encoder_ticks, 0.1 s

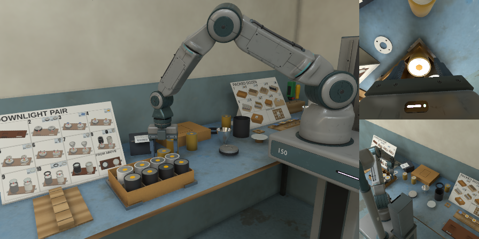R joints 34 53 -22 93 28 39 58, 426 -416 67, 0 0 -100, -80 61 0, 78. Torso joints 589. Base. Camera 862 400 469, -51 -81 -27, -84 54 -3
2429,2649,1799,3111,2370,2496,2703,78,589,0,0,2048

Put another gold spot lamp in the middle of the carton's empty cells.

2421,2622,1786,3116,2360,2519,2709,78,589,0,0,2048
